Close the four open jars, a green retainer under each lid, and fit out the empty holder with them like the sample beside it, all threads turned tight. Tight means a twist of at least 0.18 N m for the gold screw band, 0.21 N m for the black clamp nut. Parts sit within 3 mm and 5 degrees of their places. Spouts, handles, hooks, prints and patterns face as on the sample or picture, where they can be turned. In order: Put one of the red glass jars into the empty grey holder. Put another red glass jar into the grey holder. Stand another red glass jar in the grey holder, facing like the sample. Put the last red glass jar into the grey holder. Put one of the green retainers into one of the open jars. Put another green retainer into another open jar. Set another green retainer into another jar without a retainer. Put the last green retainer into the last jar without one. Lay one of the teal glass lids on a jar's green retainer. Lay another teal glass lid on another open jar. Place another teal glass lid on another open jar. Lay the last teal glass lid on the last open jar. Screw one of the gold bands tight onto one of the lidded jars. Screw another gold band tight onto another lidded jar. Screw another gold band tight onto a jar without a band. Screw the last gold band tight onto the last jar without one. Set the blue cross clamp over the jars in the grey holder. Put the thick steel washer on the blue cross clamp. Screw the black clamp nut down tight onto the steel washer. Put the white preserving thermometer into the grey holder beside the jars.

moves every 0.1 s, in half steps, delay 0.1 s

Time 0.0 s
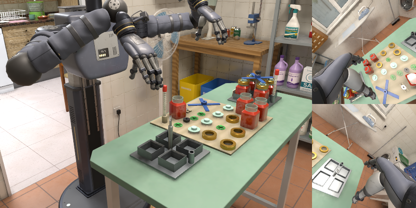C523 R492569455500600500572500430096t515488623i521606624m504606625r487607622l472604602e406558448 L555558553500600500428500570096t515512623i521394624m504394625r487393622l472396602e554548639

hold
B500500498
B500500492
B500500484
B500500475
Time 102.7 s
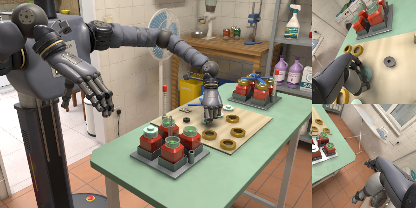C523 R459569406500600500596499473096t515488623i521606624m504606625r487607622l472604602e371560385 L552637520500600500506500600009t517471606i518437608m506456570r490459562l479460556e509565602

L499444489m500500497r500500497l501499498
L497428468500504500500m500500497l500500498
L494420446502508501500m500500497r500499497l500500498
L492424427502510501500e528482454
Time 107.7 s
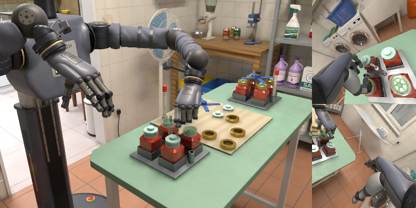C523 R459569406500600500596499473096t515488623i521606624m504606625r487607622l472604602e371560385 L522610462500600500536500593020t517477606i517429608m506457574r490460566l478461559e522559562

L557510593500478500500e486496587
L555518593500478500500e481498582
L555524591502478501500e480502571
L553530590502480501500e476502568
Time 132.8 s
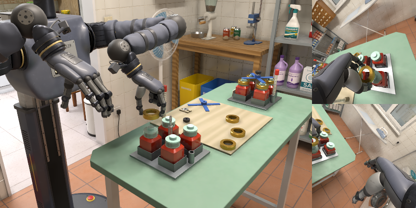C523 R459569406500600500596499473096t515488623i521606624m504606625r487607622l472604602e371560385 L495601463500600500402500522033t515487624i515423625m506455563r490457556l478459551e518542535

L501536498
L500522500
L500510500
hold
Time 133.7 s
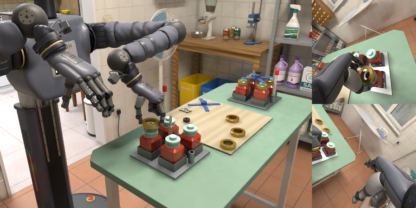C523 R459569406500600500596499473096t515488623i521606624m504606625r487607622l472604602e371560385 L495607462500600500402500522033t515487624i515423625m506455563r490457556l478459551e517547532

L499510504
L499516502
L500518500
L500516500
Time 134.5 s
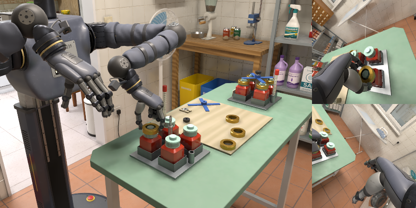C523 R459569406500600500596499473096t515488623i521606624m504606625r487607622l472604602e371560385 L495613462500600500402500522033t515487624i515423625m506455563r490457556l478459551e517550532

L500502500
hold
hold
L500500500500520500500
L500500500500544500500e512488539
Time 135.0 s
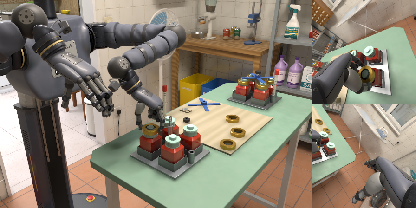C523 R459569406500600500596499473096t515488623i521606624m504606625r487607622l472604602e371560385 L495613462500600500402500522033t515487624i515423625m506455563r490457556l478459551e517550532

L502502501500570500500
L501502498500588500500
L500502500499596502500e511490584
L500502500499598502500
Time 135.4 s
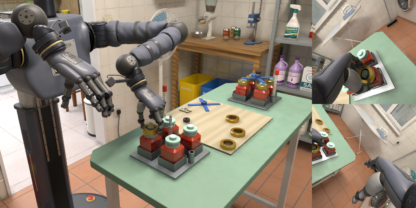C523 R459569406500600500596499473096t515488623i521606624m504606625r487607622l472604602e370560385 L495613462501600500424500565033t515487624i515423625m506455563r490457556l478459551e521548544

L498500499500592500500
L498502499500584500500e498474537
L500502500499576502500
L501500498499568502500
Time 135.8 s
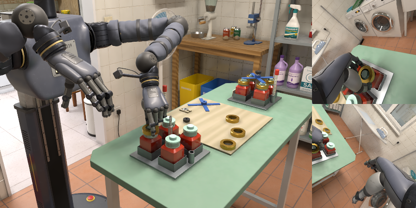C523 R459569406500600500596499473096t515488623i521606624m504606625r487607622l472604602e371560385 L495613462501600500483500598033t515487624i515423625m506455563r490457556l478459551e521544558

L501500498500564500500
L501500498500564500500e503526497
L499500498500568500500e505564495
Re502502501 L498502499500570500500e504586487
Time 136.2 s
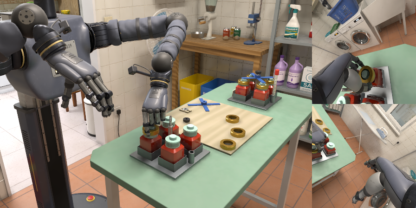C523 R459569406500600500596499473096t515488623i521606624m504606625r487607622l472604602e371560385 L495613462500600500531500595033t515487624i515423625m506455563r490457556l478459551e521544559

L499502502500578500500
L499502502500590500500
L498502499500598500500
L498502499502602499500
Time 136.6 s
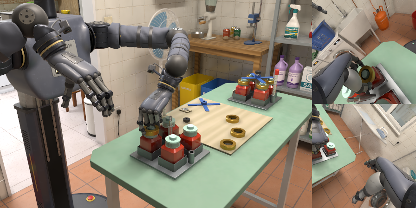C523 R459569406500600500596499473096t515488623i521606624m504606625r487607622l472604602e371560385 L495614462500600499579500562033t516487624i515423625m506455563r490457556l478459551e522559552

L498500501502602499500e481506407
L499500502501602498500e477488406
L499500502501590498500t500488499i501512498
L499500502502570499500t499500500i500501500e478486440
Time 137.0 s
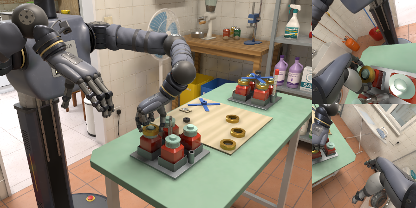C523 R459569406500600500596500473096t515488623i521606624m504606625r487607622l472604602e371561385 L494614462499600499600501491033t516487624i515423625m506455563r490457556l478459551e518560534

L499500502502544499500t500501500i500498500
L500500500502520499500t500502500i500497500
Lt500503500i500496500
Lt499504500i500494500m500501503r500501502l500501501
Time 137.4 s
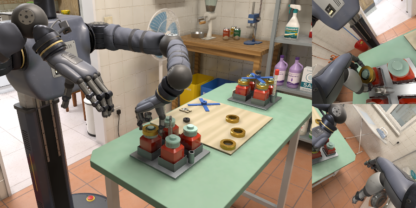C523 R459569406500600500596499473096t515488623i521606624m504606625r487607622l472604602e371561385 L494614462499600500591501458037t516490624i515421625m506455563r490457556l478459551e515559525

L499500502501488498500t499502500m500501506r500503503l501503503
L499500502501468498500t499500500r500502506l500502505
L501500502500442500500m500500506r500501504
L502500501498416499500m500500506l500500502e526502578
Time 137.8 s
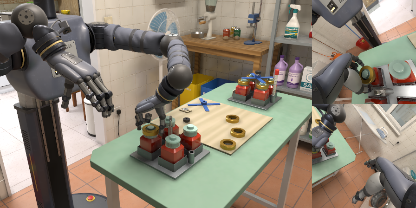C523 R459569406500600500596499473096t515488623i521606624m504606625r487607622l472604602e371561385 L494614462500600500595500468042t515493624i515415625m506456568r490460559l479461554e516559527

L504498501498400499500r500500502l501500502
L501498502500396500500e521492593
L499500502499398502500m500500501r500500502
L500498500498400499500r500500502l500500502e511468580
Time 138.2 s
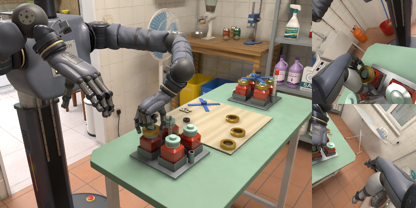C523 R459569406500600500596500473096t515488623i521606624m504606625r487607622l472604602e371560385 L495614462500600501593499536041t515492624i515415625m506456574r490460563l479461557e521559545

L500498500498406499500r500500502e505454562
L500498500498420501500r500500502e501448542
L500498500498432501500l500500501
L500500500500436500500
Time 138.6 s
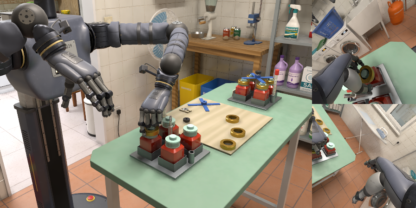C523 R459569406500600500596499473096t515488623i521606624m504606625r487607622l472604602e371561385 L495614462500600500550500587041t515492624i515415625m506457574r490460565l479461559e522550558

L500498500500436500500e496456501
L500500500500438500500
L500500500500438500500
L500500500502430501500
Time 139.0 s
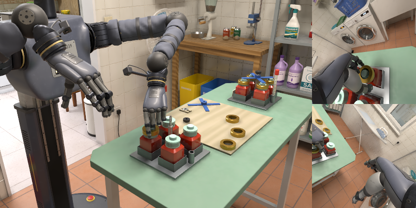C523 R459569406500600500596500473096t515488623i521606624m504606625r487607622l472604602e371561385 L495614462501600500505500600041t515492624i515415625m506457574r490460566l478461559e521542559

L502498499499420502500e500510465
L503498497498410499500
L501500498500402500500e493508423
L501500498500398500500
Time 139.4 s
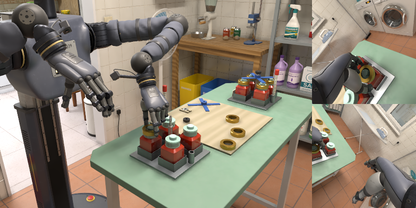C523 R459569406500600500596500473096t515488623i521606624m504606625r487607622l472604602e371561385 L495613462500600500449500586041t515492624i515415625m506457574r490460566l478461559e521544552

L501498498501396498500
L500500500502404499500t500496500i500506500e475512406
L499500502502424501500
L499500502500452500500t500496500
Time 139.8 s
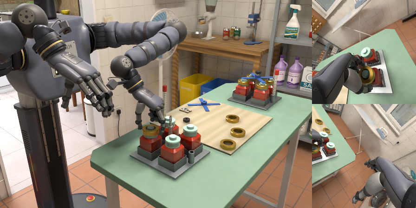C523 R459569406500600500596499473096t515488623i521606624m504606625r487607622l472604602e371561385 L495613462500600500404500528040t515491624i515416625m506457574r490460566l478461559e518547533

L499500502500478500500t500496500i500505500
Lt501499500i501503500
L500500500t501491499i501510499m500500498r500500499l501499499
Lt502482498i502518497m500500497r500500497l501500497
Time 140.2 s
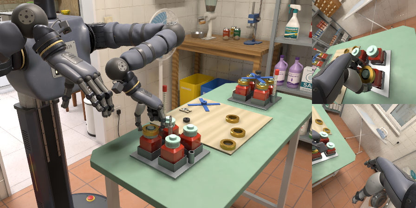C523 R459569406500600500596499473096t515488623i521606624m504606625r487607622l472604602e371561385 L495613462500600499400500506035t515489624i515421625m506457574r490460566l478461559e516549528

L500500500502510501500t502478497i502521496m500500497l501500497
L500500500500530500500t502477497i502523496m500500497r500500497l501500497
L501500498500556500500m500500497r500500497l501500497e516484546
L501500498500582500500t502477496m500500497
